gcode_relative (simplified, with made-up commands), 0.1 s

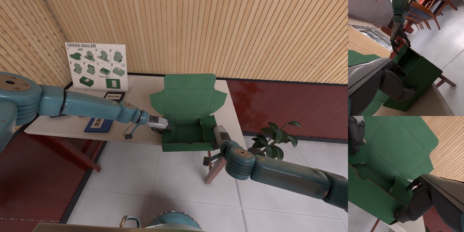R 462 -164 851, 37 0 -93, 93 -2 37, 45, tips 15 9 124, 15 93 125, 6 45 64. L 500 64 832, 19 -24 -95, -3 97 -25, 19, tips 16 -25 124, 15 -72 125, 6 -45 70. Base. Head 3 49. Camera 144 4 1358, 66 3 -75, 5 -100 0

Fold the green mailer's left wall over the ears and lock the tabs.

T1 G91 G1 X0.0 Y0.0 Z0.0 A0.0 B0.0 C0.0 S30.4
T2 G91 G1 X0.0 Y0.5 Z-0.7 A0.9 B0.1 C0.0 S3.0
